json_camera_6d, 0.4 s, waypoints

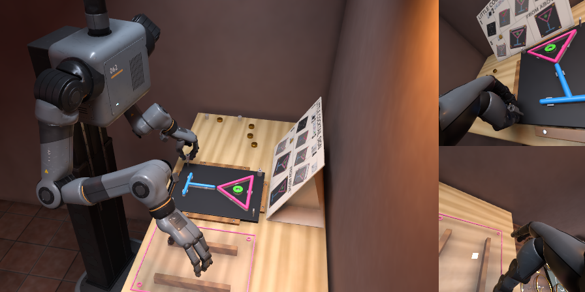R -80 275 1039, -1 80 60, 80 36 -48, 96, tips 17 -13 122, 29 106 123, 6 107 125, -18 107 121. L -122 39 1545, -2 81 59, -94 18 -29, 9, tips 16 -33 123, 25 -60 125, 6 -57 124, -13 -42 57. Base. Camera 1006, 1 -81 -59
{"right": {"position": [-0.080, 0.275, 1.039], "rotation": [0.600, -0.476, 0.643, 0.800, 0.362, -0.478], "gripper": 0.096, "thumb": [0.017, -0.013, 0.122], "index": [0.029, 0.106, 0.123], "middle": [0.006, 0.107, 0.125], "ring": [-0.018, 0.107, 0.121]}, "left": {"position": [-0.122, 0.039, 1.545], "rotation": [0.339, 0.559, -0.757, -0.941, 0.183, -0.285], "gripper": 0.009, "thumb": [0.016, -0.033, 0.123], "index": [0.025, -0.060, 0.125], "middle": [0.006, -0.057, 0.124], "ring": [-0.013, -0.042, 0.057]}, "base": [0.000, 0.000, 0.000]}

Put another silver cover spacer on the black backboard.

{"right": {"position": [-0.080, 0.275, 1.039], "rotation": [0.600, -0.476, 0.643, 0.800, 0.362, -0.478], "gripper": 0.096, "thumb": [0.017, -0.013, 0.122], "index": [0.029, 0.106, 0.124], "middle": [0.006, 0.107, 0.125], "ring": [-0.018, 0.107, 0.121]}, "left": {"position": [-0.122, 0.045, 1.549], "rotation": [0.338, 0.559, -0.757, -0.941, 0.183, -0.285], "gripper": 0.000, "thumb": [0.018, -0.042, 0.121], "index": [0.024, -0.053, 0.123], "middle": [0.006, -0.054, 0.123], "ring": [-0.013, -0.041, 0.057]}, "base": [0.000, 0.000, 0.000]}
